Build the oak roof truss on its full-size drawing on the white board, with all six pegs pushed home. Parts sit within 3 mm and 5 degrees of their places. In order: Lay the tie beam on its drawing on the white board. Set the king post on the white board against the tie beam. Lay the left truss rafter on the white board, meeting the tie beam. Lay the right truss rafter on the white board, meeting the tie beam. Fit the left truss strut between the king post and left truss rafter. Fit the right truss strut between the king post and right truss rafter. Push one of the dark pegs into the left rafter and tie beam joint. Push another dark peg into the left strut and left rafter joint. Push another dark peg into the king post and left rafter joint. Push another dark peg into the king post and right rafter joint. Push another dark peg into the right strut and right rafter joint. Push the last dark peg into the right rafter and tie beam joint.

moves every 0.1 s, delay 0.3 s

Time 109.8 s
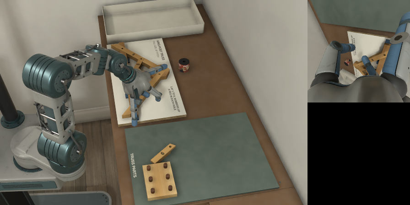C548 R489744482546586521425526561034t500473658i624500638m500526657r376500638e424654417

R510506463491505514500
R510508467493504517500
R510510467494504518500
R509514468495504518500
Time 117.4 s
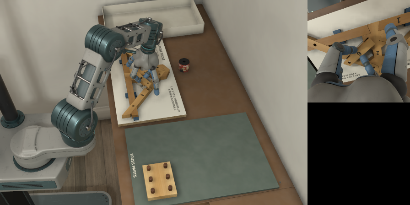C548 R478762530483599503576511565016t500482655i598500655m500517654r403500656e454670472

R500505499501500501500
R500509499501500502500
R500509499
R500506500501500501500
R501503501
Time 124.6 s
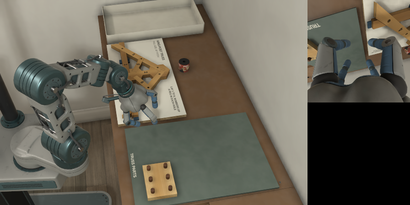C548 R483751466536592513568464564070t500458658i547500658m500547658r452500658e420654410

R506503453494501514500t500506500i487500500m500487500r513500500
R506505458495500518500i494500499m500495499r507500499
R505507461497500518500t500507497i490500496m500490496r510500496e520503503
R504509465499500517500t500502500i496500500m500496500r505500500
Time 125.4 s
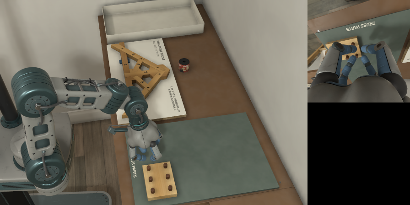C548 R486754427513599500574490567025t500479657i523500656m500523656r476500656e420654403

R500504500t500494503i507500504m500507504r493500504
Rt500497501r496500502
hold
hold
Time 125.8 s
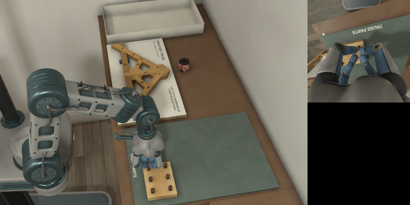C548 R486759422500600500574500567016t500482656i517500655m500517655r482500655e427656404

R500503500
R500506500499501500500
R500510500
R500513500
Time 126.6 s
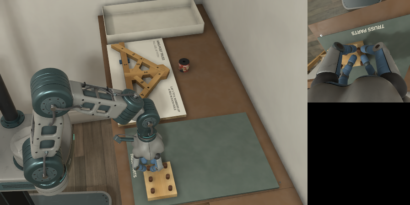C548 R486763422500600499575500566023t500479657i521500657m500521657r479500657e429657405

Rt500503499i495500498m500495498r505500498
Rt500499501i502500501m500502501r498500501
R500500500t500503498i496500498m500496498r504500498
Rt500503500i498500501m500498501r502500501
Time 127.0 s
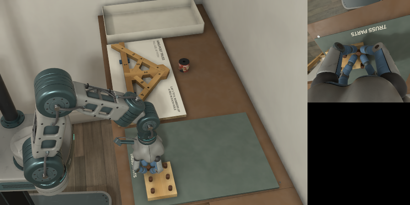C548 R486766422500600499575500566020t500480657i519500657m500519657r480500657e431657405

Rt500504500i497500501m500497501
hold
Rt500503501i497500501m500496501r503500501
Rt500499500i495500500m500495500r504500500
Ri497500500m500499500r504500500
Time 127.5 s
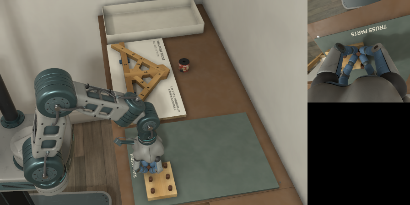C548 R486766422500600499575500566013t500484657i516500657m500516657r483500657e431657405

Rt500506498i492500496m500492496r507500497
Rt500514493i480500488m500480488r519500489
Rt500521488i470500479m500470479r529500480
Rt500521487i469500478m500468478r531500478
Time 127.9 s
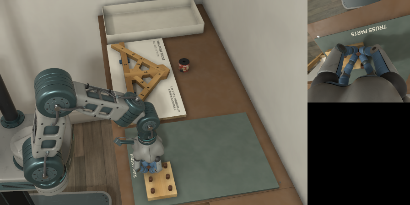C548 R486766422500600499575500566012t500483657i514500658m500514658r484500658e431657405

R500498500m500469478r530500479
R500496500
R500493500
R500490500
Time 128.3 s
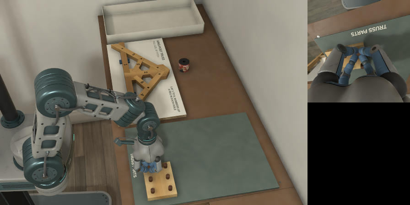C548 R486766422500600499575500566007t500487656i513500657m500513657r486500657e431657405

R500487500
R500486500
R500489500
R500492500
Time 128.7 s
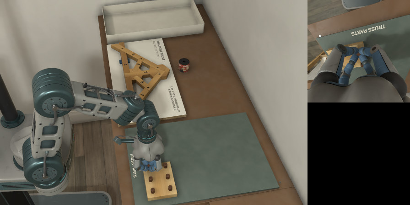C548 R486763422500600499575500566007t500487656i513500657m500513657r486500657e429657405

R500495500
hold
hold
hold
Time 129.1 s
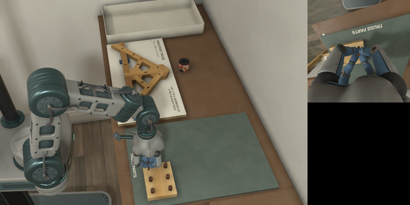C548 R486759422500600499575500566007t500487656i513500657m500513657r486500657e427656404

R499492504500500499500
R498483509500500497500
R495482519500499491500
R492486529500499485500
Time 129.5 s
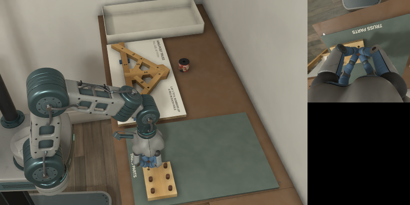C548 R486758422500600499575500566007t500487656i513500657m500513657r486500657e427656404

R491489535501499482500
R490492537503499482500
R490495537505499482500
R491496538506499482500
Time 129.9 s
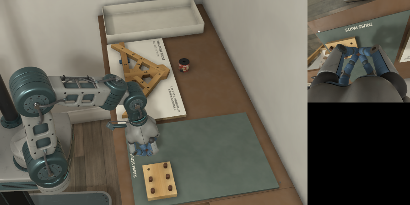C548 R484751431516599500573488567007t500487656i513500657m500513657r486500657e418654403

R490497542507498485500e498500499
R489498547508498488500i470501479r529501480e503500508
R488498550509498494500i470501479r529501480e508501515
R489498553508497499500i470501479r529501480
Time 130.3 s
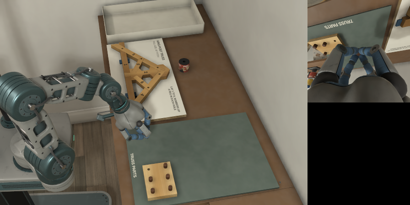C548 R481749448541591507566465566007t500487656i513500657m500513657r486500657e411653399

R490500554507496502500i470501479r529501480
R489500553508496503500i470501479r529501480
R489500553508497503500i470502479r529502480
R489500553507497503500i470502479r529502480
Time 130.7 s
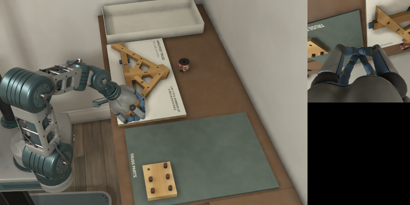C548 R477748466548586517561454564007t500487656i513500657m500513657r486500657e414654405

R489500553506497503500i470502479r529502479
R489500553506497503500i470502479r529502479
R489500553506497503500i470502479r529502479
R489500553506497503500i470502479r529502480
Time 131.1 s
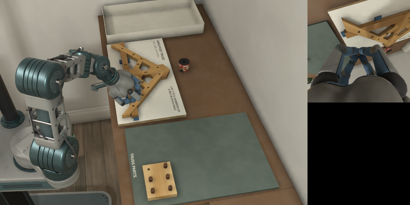C548 R472748492543586529560449562007t500487656i513500657m500513657r486500657e420654416

R489500553506497502500i470502479r529502480
R489499553506497502500i470502479r529502480
R489499554506497502500i470502479r529502480
R490500553505497502500i470502479r529502480
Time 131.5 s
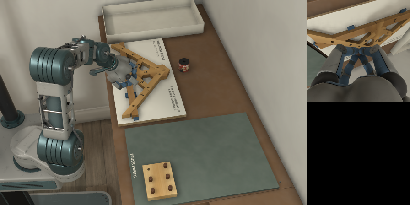C548 R468748512538585536560448560007t500487656i513500657m500513657r486500657e425656430

R490501553505497502500i470502479r529502480
R489501553504497503500i470502479r529502480
R489501552500498505500i470502479r529502480
R490501551495498508500i470502479r529502480
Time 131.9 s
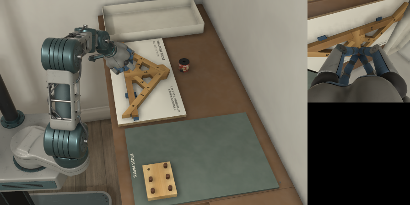C548 R463748535534583544560445558007t500487656i513500657m500513657r486500657e428660445

R492502547490499509500i470502479r529502480
R493502543486499510500i470502479r529502480
R493502540485498510500i470502479r529502480
R494503540484499509500i470502479r529502480
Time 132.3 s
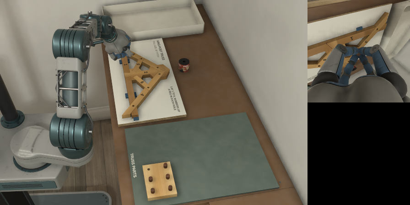C548 R458749560524587542563453562007t500487656i513500657m500513657r486500657e430665463

R494505540484499509500i470503479r529503480
R493507540484499508500i470503479r529503480
R495509533486500507500t500521487i470503479r529503480
R495510525488500505500i471503479r529503480
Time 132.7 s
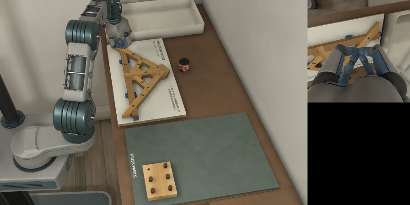C548 R455750577510597521567478571007t500487656i513500657m500513657r486500657e434675489

R498510514493500503500i471503479r529503480
R499510507497500501500i471503479r529503480
R501507501i471503479r529503480
R500505500i471503479r529503480
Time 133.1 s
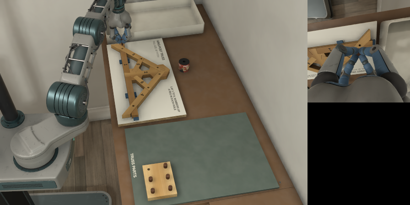C548 R452754589500600501567499574007t500487656i513500657m500513657r486500657e433691517

R500503500i471503480r529503480
Ri471503480r529503480
R500501500i471503480r529503480
Ri471503479r529503480
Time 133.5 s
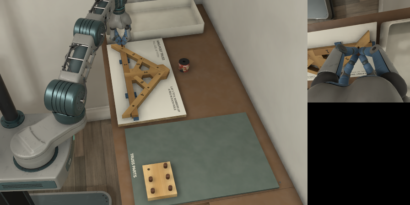C548 R452757590500600500567500574007t500487656i513500657m500513657r486500657e432695521

Ri471503479r529503480
Ri471503479r529503480
Ri471503479r529503480
Ri471503480r529503480
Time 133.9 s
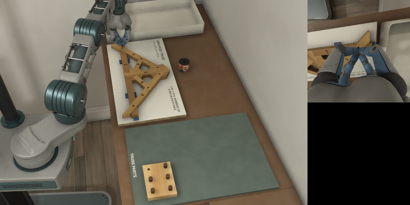C548 R452758590500600500567500574007t500487656i513500657m500513657r486500657e432695520

Ri471503480r529503480
R500501500i471503480r529503480
R500503500i471503480r529503480
R500505499i471503480r529503480
R500506499i471503480r529503480
R501508500i471503480r529503480
R500510500i471503480r529503480
R500510500i471503480r529503480
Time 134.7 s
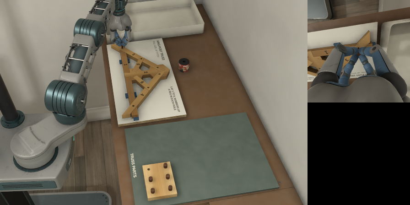C548 R452759590500600500567500574007t500487656i513500657m500513657r486500657e433695520

R500509499i471503480r529503480
R500507500i471504480r529504480
R500505500i471504480r529504480
R500502500i471504480r529504480
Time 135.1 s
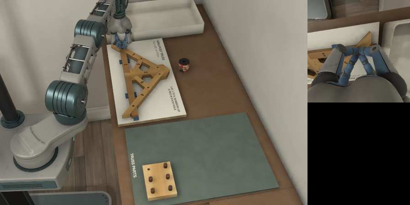C548 R452763590500600500567500574007t500487656i513500657m500513657r486500657e433696520

R500501500i471504480r529504480
R500500500i471504480r529504480
Ri471504480m500469478r529504480
Ri471504480r529504480
Ri471504480r529504480
Ri471504480r529504480
Rt500516491i478503486m500476484r522503486
Rt500506497i492501496m500491495r508501496
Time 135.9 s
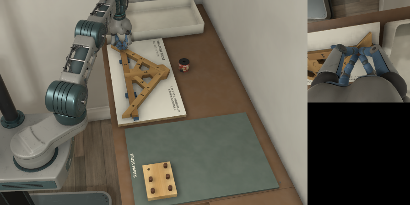C548 R452764590500600500567500574009t500486657i513500657m500514657r486500657e433697520

Rt500499500i501500500m500501500r499500500
Rt500497500i503500500m500503500r497500500
Rt500495500i505500500m500505500r495500500
Rt500487500i514500500m500514500r487500500
Rt500487500i513500500m500513500
Rt500492501i511500500m500509500r492500500
Ri505500500
Ri501500500
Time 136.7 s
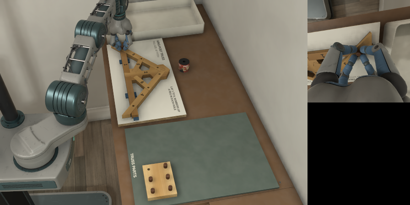C548 R452764590500600500567500574026t500477657i521500657m500522657r478500657e433697520

hold
Ri499500500
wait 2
R501490497
R502481494502500499500
R505478484508500497500e503462468
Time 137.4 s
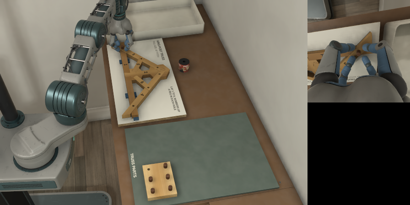C548 R452764590500600500567500574036t500472658i528500657m500528657r473500657e433697520

R507481472513500494500t500506500i495500500m500495500r504500500
R510484462516501492500
R510488460516501492500r504500500
R509493460516500491500i499500500m500499500r501500500
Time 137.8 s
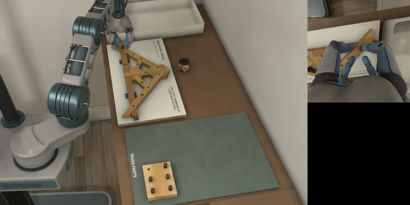C548 R454758586503600507567492574036t500472658i527500657m500528657r473500657e434689514

R509495460516500490500t500504498i494500498m500494498r506500498
R509496459515500490500t500501500i498500500m500498500r502500500
R510498458514501490500t500503499i496500499m500496499r503500499
R512499454510501490500t500498501i501500501m500501501r500500501
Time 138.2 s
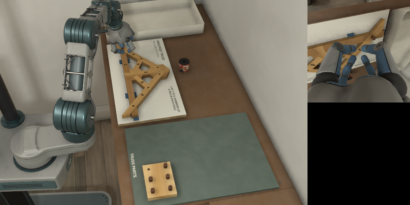C548 R458753570517594531565466568026t500478658i523500657m500523657r476500657e434671486

R514498450505502492500
R515499448500502495500
R515500448496502496500
R516500447494502497500
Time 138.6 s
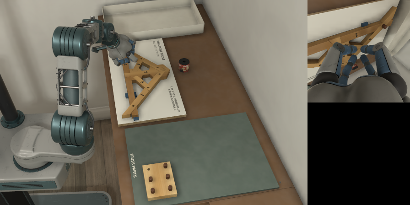C548 R463751552531583547559445559022t500480657i520500657m500520657r479500657e431663462

R516500447494502498500
R516500448494502498500
R515500448494503497500
R515500448494503497500
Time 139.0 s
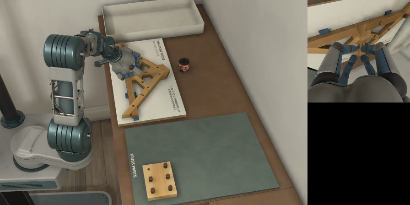C548 R470751529537583542558444560024t500478658i521500657m500521657r479500657e430658446

R516500448493503497500
R516501447493503497500
R515501448493502497500
R516500447493502497500
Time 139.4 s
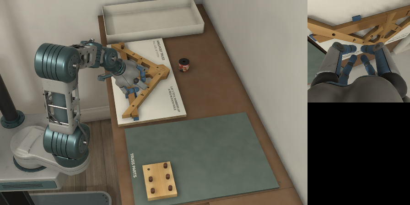C548 R477751507541584534557447562024t500478658i521500657m500521657r479500657e428655432

R516500447493503497500
R516501448493503498500
R515501449493503498500
R516501448493503498500
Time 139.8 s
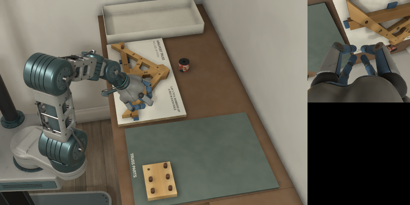C548 R483751484546585525557450565024t500478658i521500657m500521657r479500657e425654419

R516501448492503499500
R516501451492502505500
R515502454492502511500
R514502458493502515500
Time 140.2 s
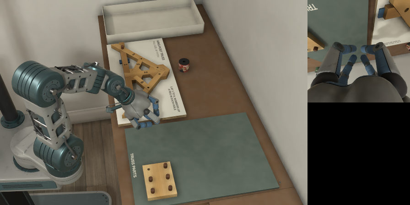C548 R489752464549586516558455567024t500478658i521500657m500521657r479500657e420654410

R513503462494501517500e517504502
R513504464495501519500e525507501
R513506463497501519500e530508502
R513508467499501517500e531508501
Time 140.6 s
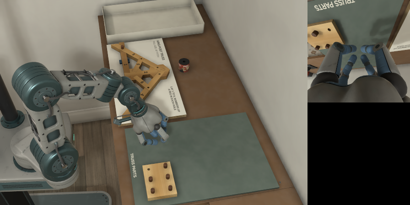C548 R495753442534594504566473570024t500478658i521500657m500521657r479500657e420654408

R511509475499500514500
R506509483500500510500
R502508492500500506500
R501507498500500503500
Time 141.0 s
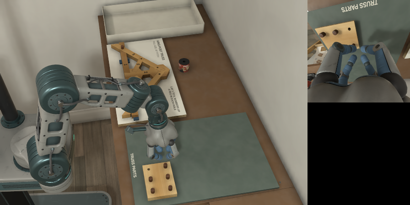C548 R500756428509600500571494570024t500478658i521500657m500521657r479500657e432657408

R500505500
hold
R500501500
hold
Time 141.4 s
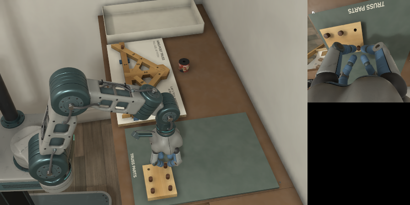C548 R501759424500600500571500571024t500478658i521500657m500521657r479500657e439659408

hold
R500503500500501501500
R500506500
R500510500
R500512500
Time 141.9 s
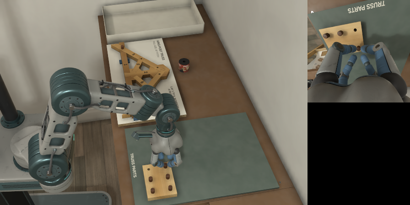C548 R501759424500600500571500570024t500478658i521500657m500521657r479500657e439659408

R500512500
R500510500t500501500i499500500m500499500
R500506500t500504498i495500498m500494498r505500498
R499503500t500501500i499500500m500499500r500500501
